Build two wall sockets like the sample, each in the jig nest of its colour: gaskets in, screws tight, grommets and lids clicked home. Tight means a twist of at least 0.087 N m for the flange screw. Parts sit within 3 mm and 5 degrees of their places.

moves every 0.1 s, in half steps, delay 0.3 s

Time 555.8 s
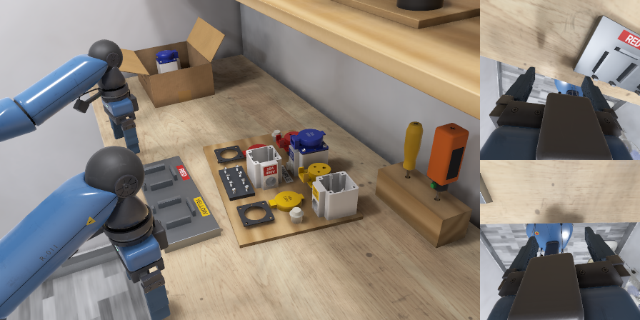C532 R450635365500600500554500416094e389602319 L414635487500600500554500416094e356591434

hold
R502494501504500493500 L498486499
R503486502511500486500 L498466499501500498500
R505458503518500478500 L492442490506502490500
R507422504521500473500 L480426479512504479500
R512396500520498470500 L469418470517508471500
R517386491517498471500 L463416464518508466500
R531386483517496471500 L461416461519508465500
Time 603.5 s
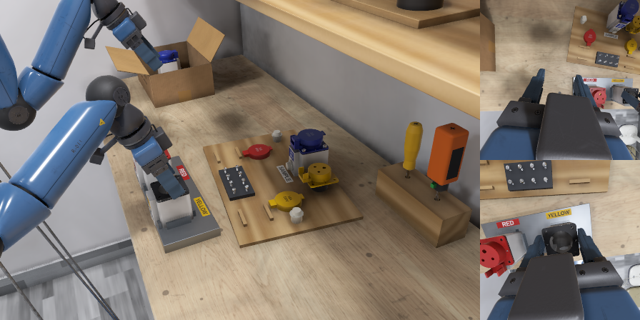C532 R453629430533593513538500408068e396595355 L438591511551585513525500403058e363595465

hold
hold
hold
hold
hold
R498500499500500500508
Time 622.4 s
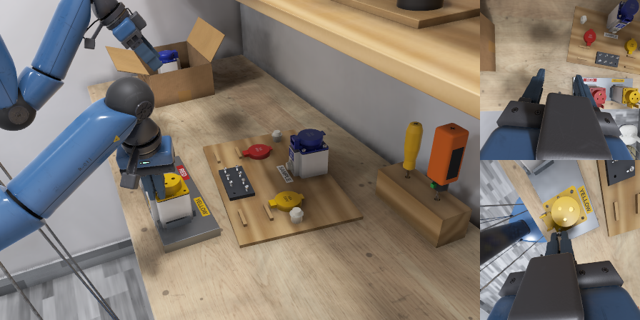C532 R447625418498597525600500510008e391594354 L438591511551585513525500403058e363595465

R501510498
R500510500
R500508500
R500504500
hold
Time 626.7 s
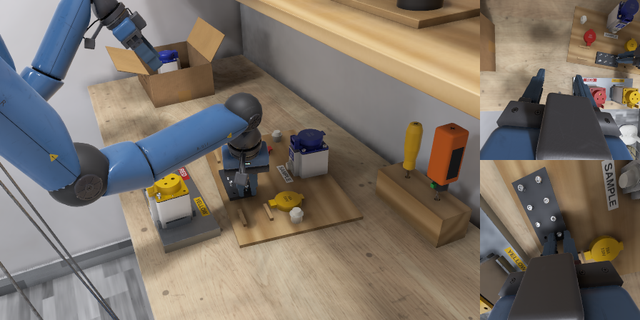C532 R490647447498597524600500509017e428588384 L438591511551585513525500403058e363595465

R500500500
hold
R500494500
R500482500
R493472500
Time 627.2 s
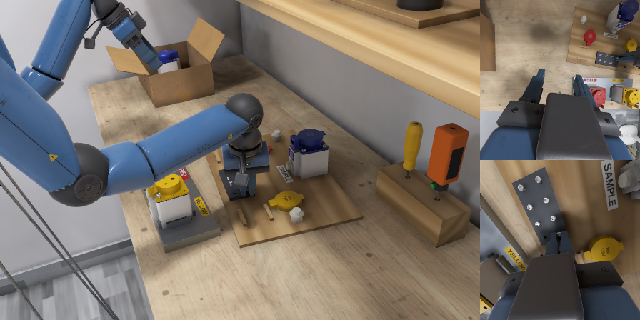C532 R490647446498597525600500509008e428588383 L438591511551585513525500403058e363595465

R477472503
R453472505
R429468507
R413464509
R407462512
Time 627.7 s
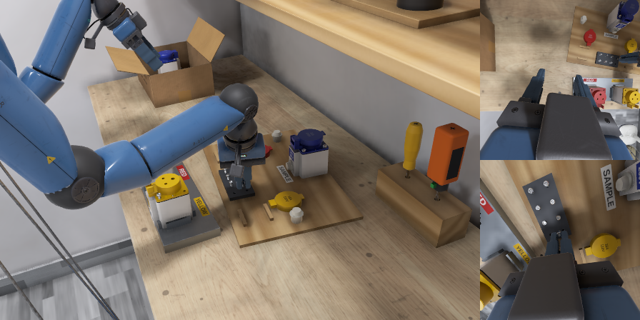C532 R487641447498597525600500509008e427588383 L438591511551585513525500403058e363595465

R403462510500498500500
R403462510
R405462511
R402462512
R405464511
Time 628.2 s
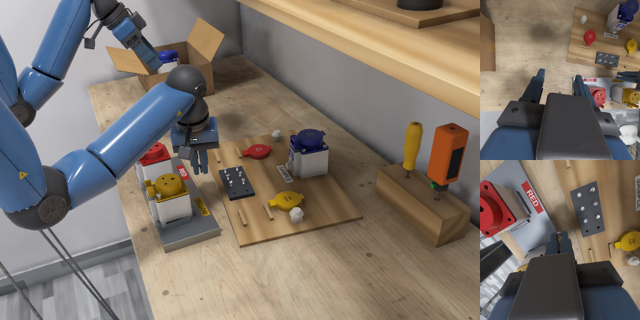C532 R463631449498597524600499509008e414593377 L438591511551585513525500403058e363595465

R415466510
R432474509
R453490505
R475498504
hold
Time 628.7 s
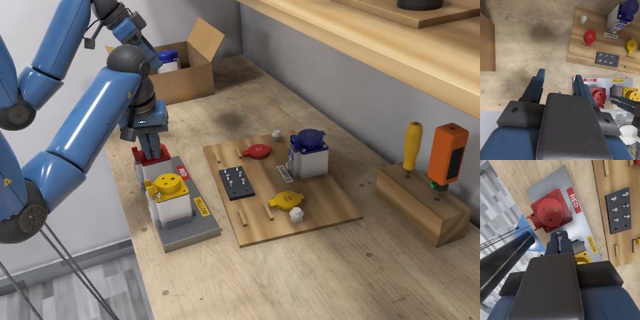C532 R438621452499597524600499509008e406594372 L438591511551585513525500403058e363595465

hold
hold
hold
R500500500
R498504499
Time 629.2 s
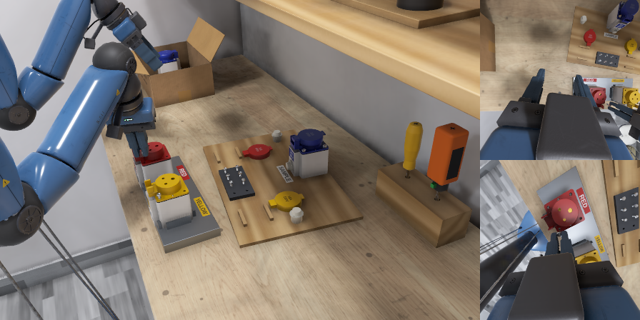C532 R433621453498597524600500509008e404595371 L438591511551585513525500403058e363595465

R498510499
R498512499
R498512499
R498510499
R500510500
R500510500
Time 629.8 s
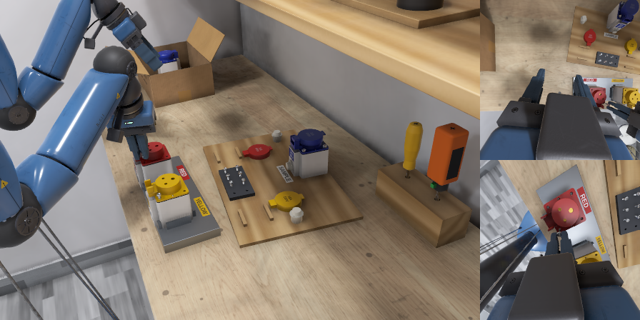C532 R433623452498597524600500510008e404595370 L438591511551585513525500403058e363595465

R499506502
R501504503
R500504504
R501506503
R500508500
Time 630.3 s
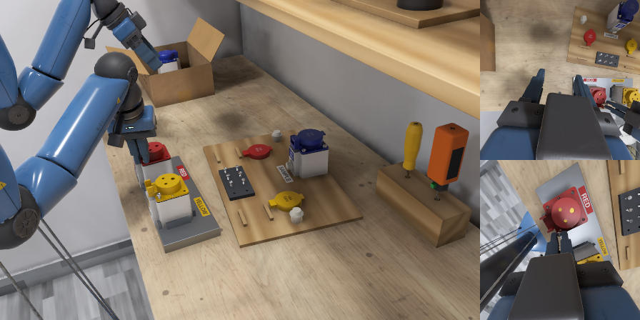C532 R433625453498597524600500510008e404595369 L438591511551585513525500403058e363595465

R501508498
R501510498
R500508500
hold
hold
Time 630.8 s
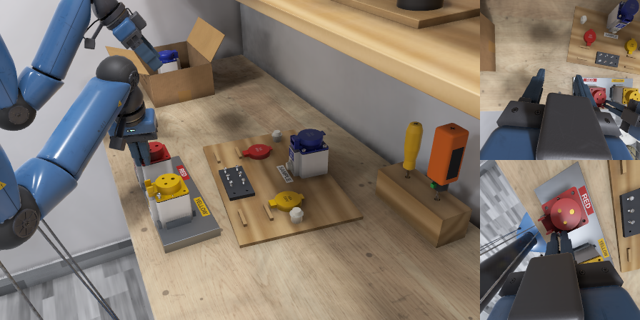C532 R433627453498597524600500510008e403595369 L438591511551585513525500403058e363595465

R500500500500500500509
hold
hold
hold
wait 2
R500496500
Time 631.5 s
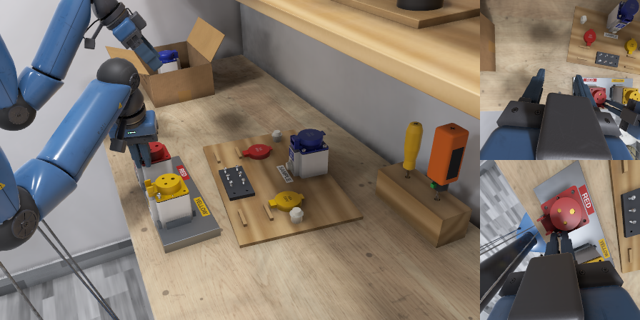C532 R433628453498597524600500510017e403595369 L438591511551585513525500403058e363595465

R500478500
R506460501500502500500
R535462504500516500500
R566478506501532498500
R590504509503540499500
R602530509503544499500
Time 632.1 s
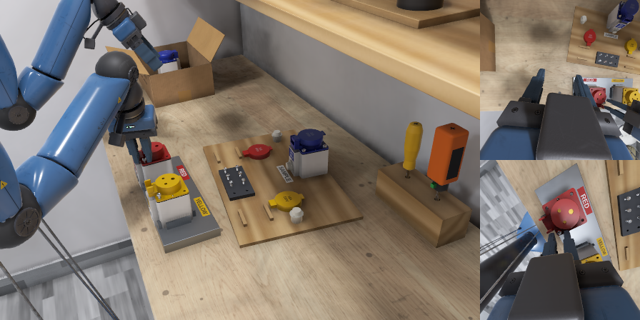C532 R434624453498597525600500509017e404595370 L438591511551585513525500403058e363595465

R606540509504548498500
R604540508504548498500
R603540507504548498500
R603540507504548498500
R598538507504546498500
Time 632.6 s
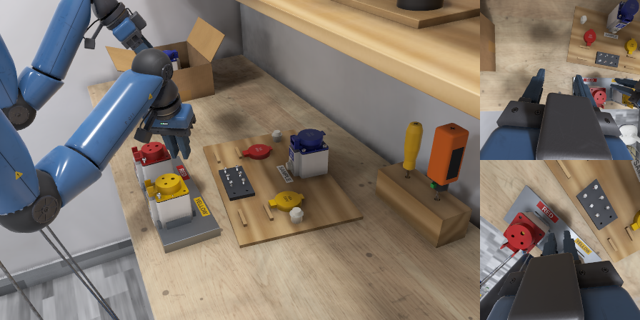C532 R458626456508596525596500472017e410593377 L438591511551585513525500403058e363595465

R589534506504542498500
R567524505502532497500
R544516505502520497500
R522508502501510498500
hold
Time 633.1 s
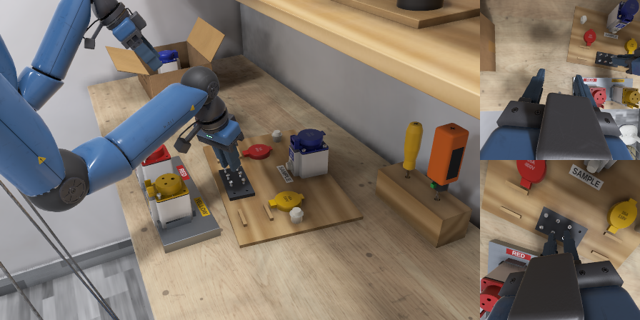C532 R484637458519596522575500434017e420590385 L438591511551585513525500403058e363595465

hold
R497500501
hold
hold
R500514500
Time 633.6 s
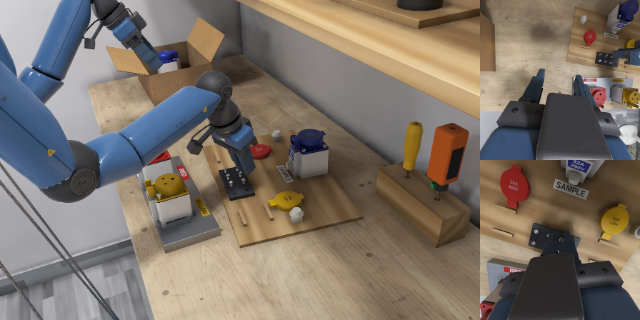C532 R491639458522595521568500427017e423588387 L438591511551585513525500403058e363595465

R498526499
R498528499
R498524499
R500512500
R500504500
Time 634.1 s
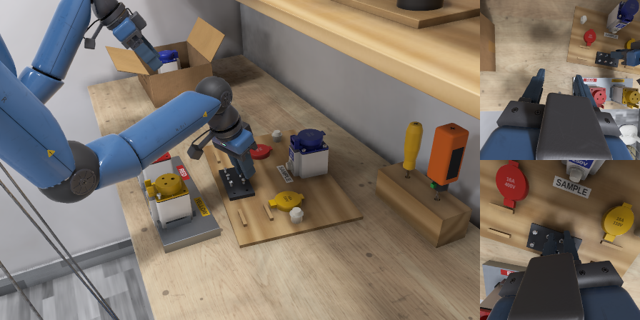C532 R490643458522595521569500427017e423588387 L438591511551585513525500403058e363595465

hold
hold
R500498500502500501490
hold
hold
hold
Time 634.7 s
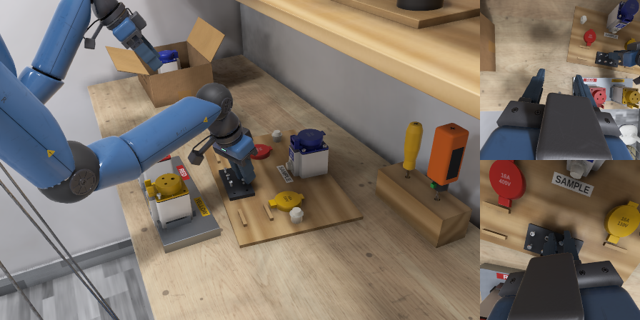C532 R490646458522595521569500427017e423588387 L438591511551585513525500403058e363595465

hold
hold
R500498500
R500488500500500500497
R497474498
R484468491498496499500
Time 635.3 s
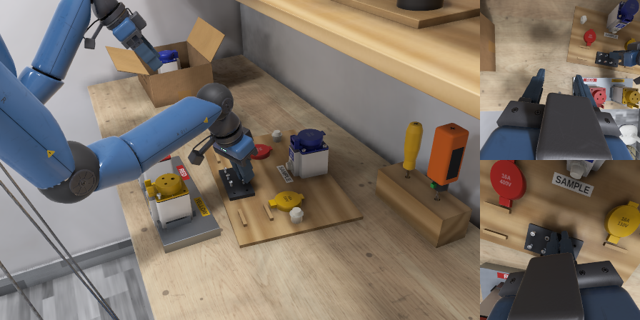C532 R490645458522595522569501427008e423588387 L438591511551585513525500403058e363595465

R468468483498488499500
R443462471500480500500
R423454461500474500500
R412448457500470500500
R410448456500468500500
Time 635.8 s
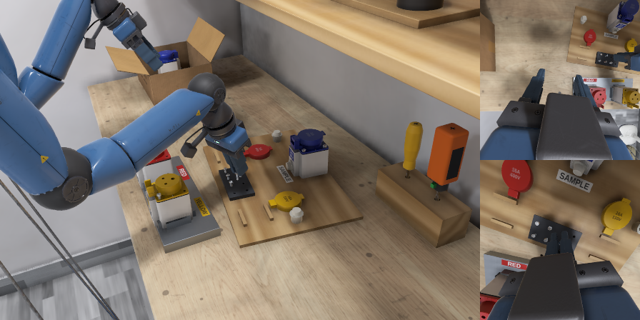C532 R485638456521595522573500432008e421590384 L438591511551585513525500403058e363595465

R413452455500470500500
R421458460500472500500
R443474471499480502500
R464488483499488502500
R483498493499494502500
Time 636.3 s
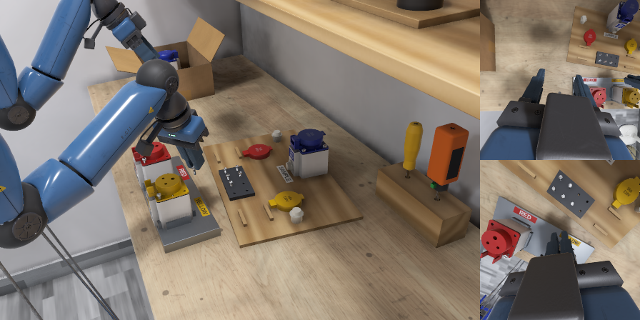C532 R464626445516595527588499452008e407594370 L438591511551585513525500403058e363595465

hold
hold
hold
hold
R498502499
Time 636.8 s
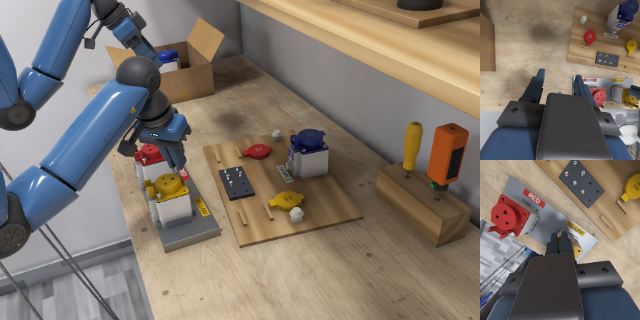C532 R455622440512595528592500462008e402595365 L438591511551585513525500403058e363595465

R497506498
R498508499
R499506502
R501504503
R502504504
R502506501
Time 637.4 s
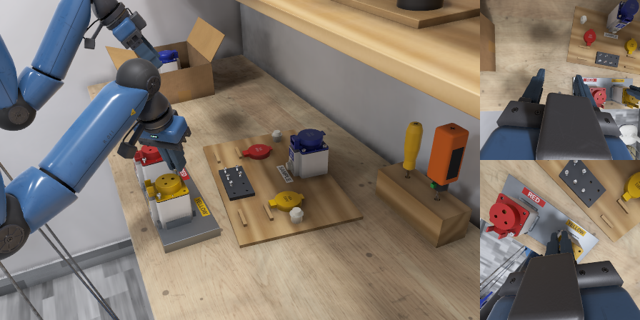C532 R455623440512595528592500462008e402595364 L438591511551585513525500403058e363595465

R500510500
R500498500
R500492500
hold
hold
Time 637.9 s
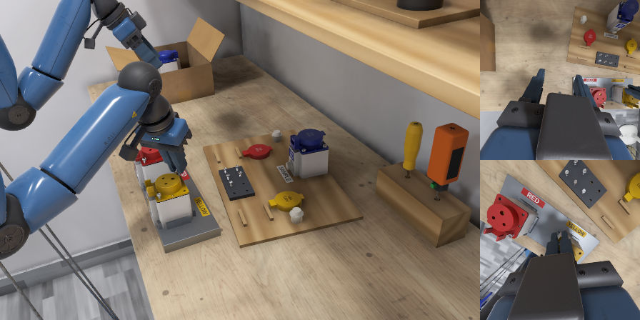C532 R455625441512595528592500462008e402595364 L438591511551585513525500403058e363595465

hold
hold
R499490497502500504500
R499484497503500506500
R501488498
R500494500501498503500
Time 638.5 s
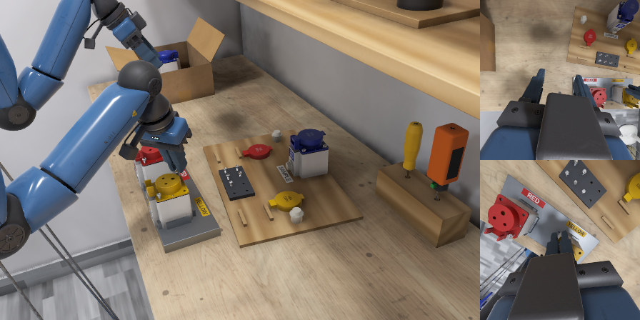C532 R455624440511595528592500462008e402595364 L438591511551585513525500403058e363595465

hold
hold
R500500500
R499504497
R498508496
R498510499
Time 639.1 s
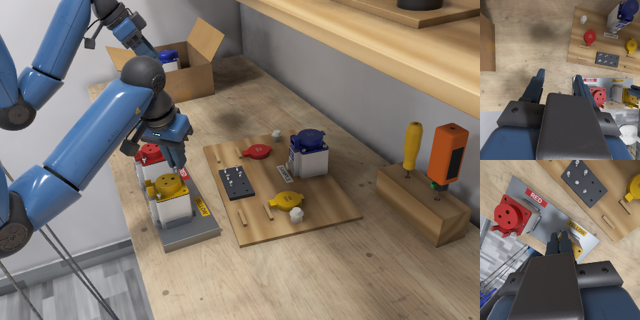C532 R455622440508595530593504462008e403595365 L438591511551585513525500403058e363595465

R499506502
R501504503
R502504504
R502506504
R501504503
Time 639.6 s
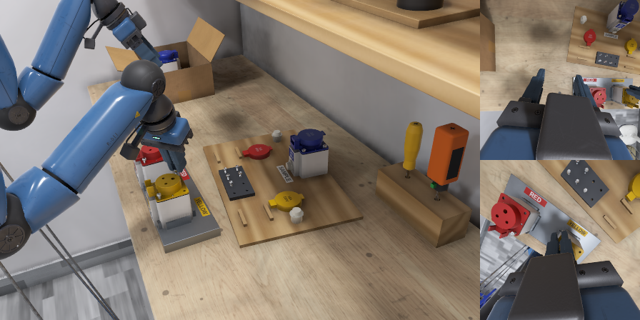C532 R455624440508595530593504462008e402595364 L438591511551585513525500403058e363595465

R500504500
R500506500
R500510500
R498510499
R500500500
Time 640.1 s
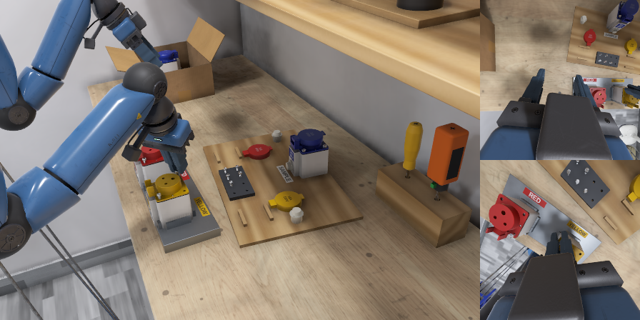C532 R455625441508595530593504462008e403595365 L438591511551585513525500403058e363595465

hold
R500496500500500500504
hold
hold
hold
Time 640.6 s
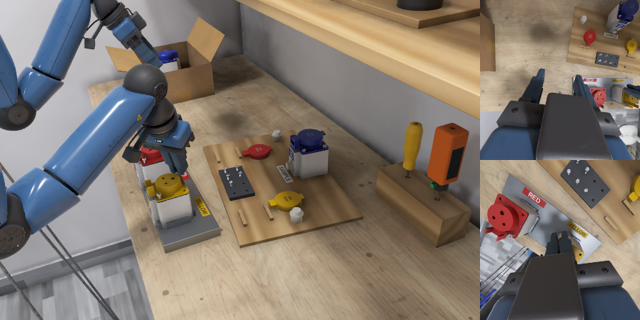C532 R455626441508595530593504462008e403595365 L438591511551585513525500403058e363595465

hold
R502500501
R502502501
R499502502
hold
R497502501
R498502499
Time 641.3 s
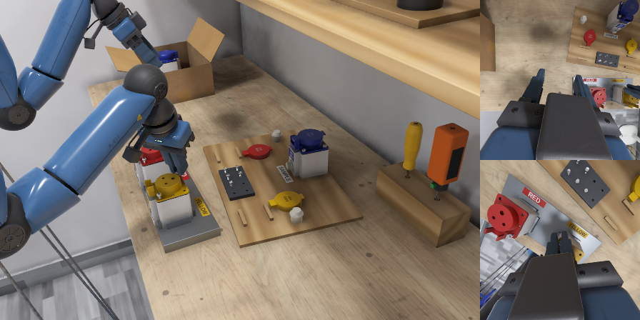C532 R455626441508595530593504462008e403595365 L438591511551585513525500403058e363595465

R499502497
hold
R501500498
R503500499
R502502501
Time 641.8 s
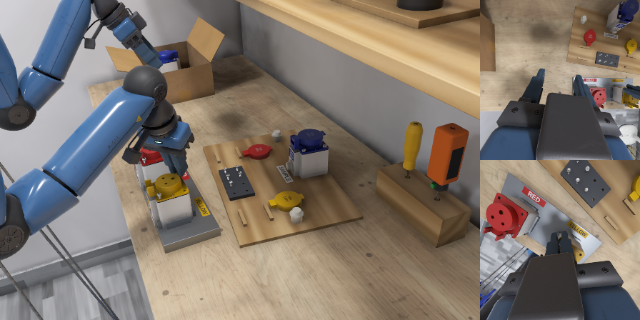C532 R455626440508595530593504462008e402595364 L438591511551585513525500403058e363595465

R501502503
hold
hold
R498500499
hold
hold
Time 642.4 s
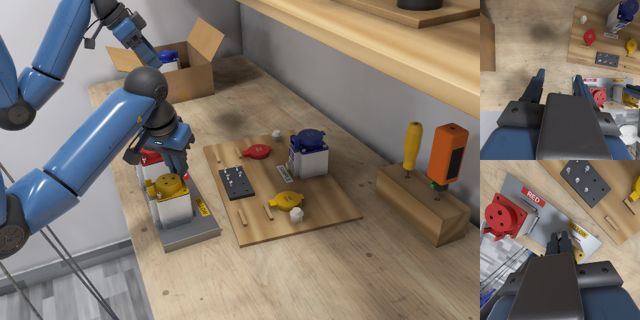C532 R455627440508595530593504462008e402595364 L438591511551585513525500403058e363595465

R500500500500502500510
R500500500500502500509
hold
hold
R499494502
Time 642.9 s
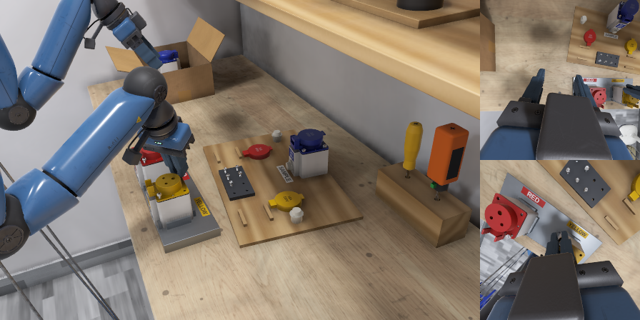C532 R455627440509595530592504462008e402595364 L438591511551585513525500403058e363595465

R500476500
R505464503500504500500
R523480511501518498500
R542506523501532498500
R556528531502542497500
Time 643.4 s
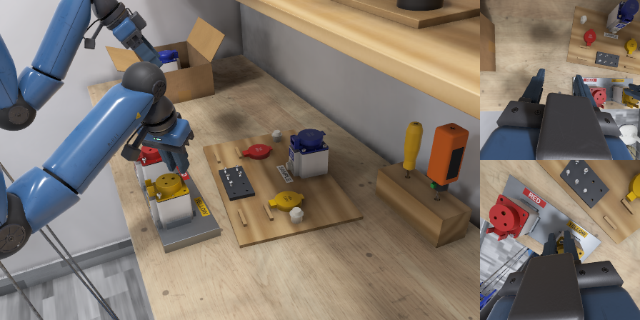C532 R456623441509595530592504461017e403595365 L438591511551585513525500403058e363595465

R564540533500546496500
R566544534500548496500
R564544533501548494500
R559542530501546494500
R552536526500540496500
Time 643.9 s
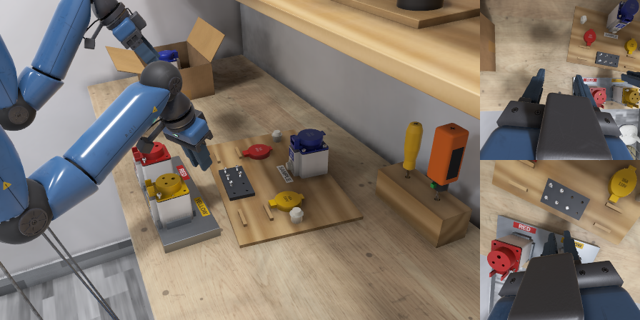C532 R469629448521595525574502432017e408594372 L438591511551585513525500403058e363595465

R540526519502530497500
R525516513501520498500
R511508504
hold
R500498500501500498500
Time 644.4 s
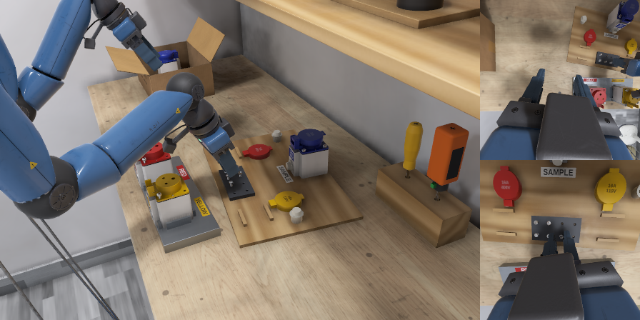C532 R483638455532593516545500411017e415592382 L438591511551585513525500403058e363595465

R500498500
hold
R500502500
R500514500
R500526500499500502500
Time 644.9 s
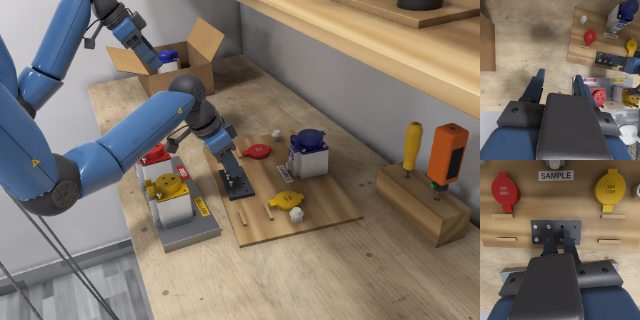C532 R484639455533593516543500410017e416591383 L438591511551585513525500403058e363595465

R498530499
R500524500
R498512499
hold
hold
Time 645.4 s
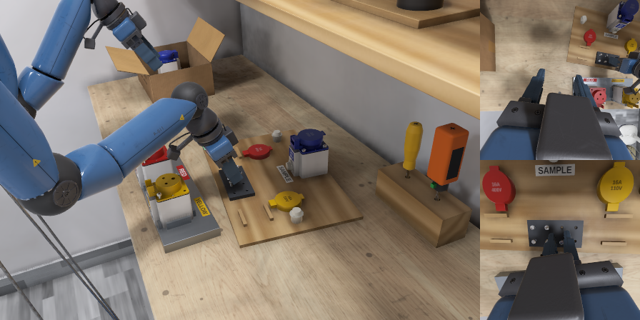C532 R484644455532594515543500410017e416591383 L438591511551585513525500403058e363595465

R500500500500500500490
hold
hold
hold
hold
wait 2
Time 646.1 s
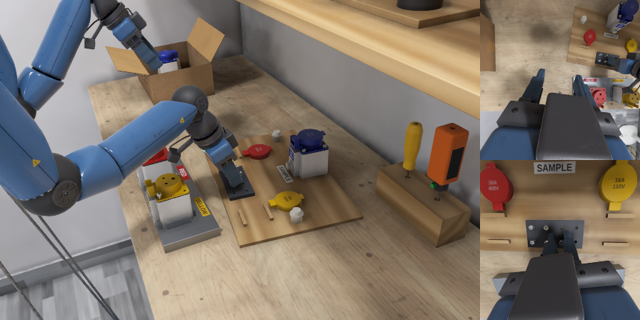C532 R484645455532593515543500410017e416591383 L438591511551585513525500403058e363595465

R500492500500500500497
R500480500
R498466499
R495454501500498500500
R477450512500488500500
R450448526500474500500
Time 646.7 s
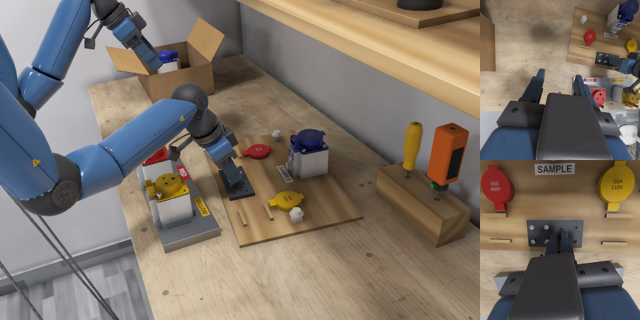C532 R484643455532593515543500410008e416591383 L438591511551585513525500403058e363595465

R424454534500462500500
R408462541500454500500
R404468545500452500500
R402470544500452500500
R406472542499452502500
